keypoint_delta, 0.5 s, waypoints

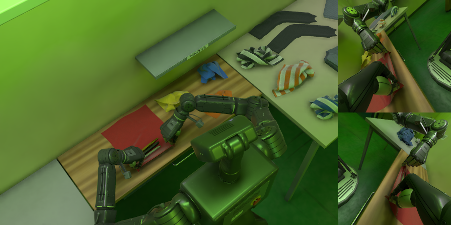R -64 1587 891, 0 100 -1, -79 0 -62, 0, tips 15 39 125, 17 51 126, 7 45 63, -10 43 56, -22 42 51. L -214 1588 777, 1 100 0, -79 1 -61, 0, tips 15 -40 125, 16 -54 126, 6 -45 63, -10 -43 56, -22 -42 51. Base. Camera 2433, -4 83 55, 100 5 0

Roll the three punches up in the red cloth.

R490487514t504536482i507466481m500500500r500500500l501499501 L489487513501500500500500500t505466482i508536480m500501501r500500500l501500500 B500500500
